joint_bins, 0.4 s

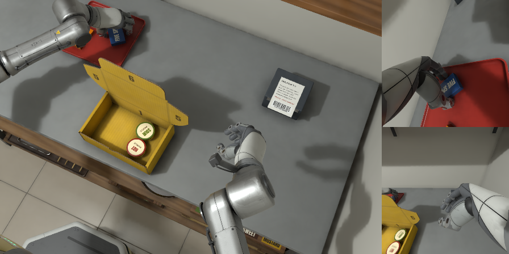R joints 63 111 -75 132 72 -22 81, 552 -394 276, 14 56 -82, 97 -25 -1, 22, tips 15 32 134, 25 70 136, 6 70 135, -11 70 131. L joints 57 22 -44 59 50 -52 -17, 844 112 24, 20 14 -97, -64 76 -2, 61, tips 12 -12 134, 25 -90 136, 6 -90 135, -11 -90 131. Torso joints 749. Base. Camera 202 -469 1253, 33 16 -93, 42 -91 -1

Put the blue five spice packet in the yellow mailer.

128 128 128 128 128 128 128 54 128 128 128 128 128 128 128 128 128 128 128 128 128 128 128 128 128 128 128 126 128 124 128 128 132 128 128 132 128 128 132 127 128 128 128 128
